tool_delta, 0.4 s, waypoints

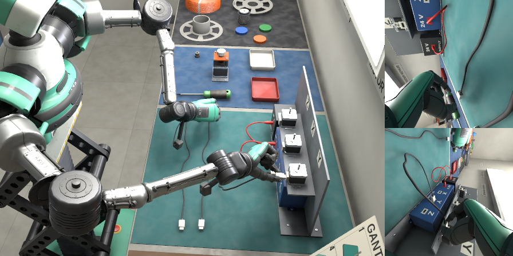R 218 830 709, 81 58 -6, 4 5 100, 2, tips 19 35 123, 16 58 126, 7 45 63, -10 43 56, -22 42 51. L 51 941 1079, 7 59 80, -100 1 8, 14, tips 15 -26 124, 15 -67 125, 7 -44 75, -10 -40 66, -21 -39 60. Base. Camera 1840, 0 68 73, 100 0 0

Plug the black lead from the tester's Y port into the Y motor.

R495494510499500495498t500533484i507465480m500500500r500500500l501500500 L501498500500500500500t500501500i500500500m500500500r500500500l500500500 B500500500
